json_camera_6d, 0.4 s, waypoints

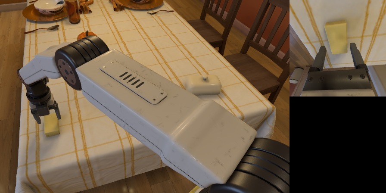R -331 73 790, -2 72 69, 95 -21 25, 55. Camera 658, 2 -72 -69
{"arm": {"position": [-0.331, 0.073, 0.790], "rotation": [-0.324, -0.658, 0.680, 0.946, -0.208, 0.250], "gripper": 0.055}}

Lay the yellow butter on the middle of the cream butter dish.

{"arm": {"position": [-0.331, 0.094, 0.811], "rotation": [-0.324, -0.658, 0.679, 0.946, -0.208, 0.250], "gripper": 0.047}}
